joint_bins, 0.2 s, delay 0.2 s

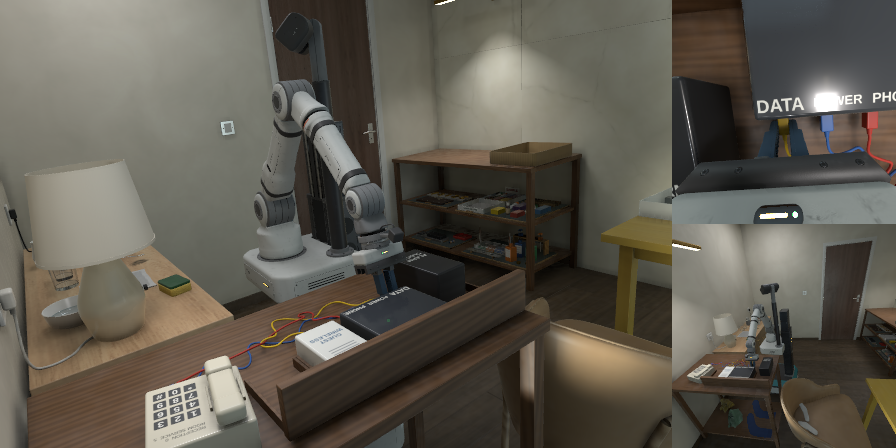R joints -90 32 102 2 32 -6, 56 590 34, -2 25 -97, 100 7 0, 14. Torso joints 420. Base. Camera 594 1357 479, -47 -84 -27, -85 51 -11

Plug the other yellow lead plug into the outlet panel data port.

128 127 129 128 128 128 78 128 128 128 128
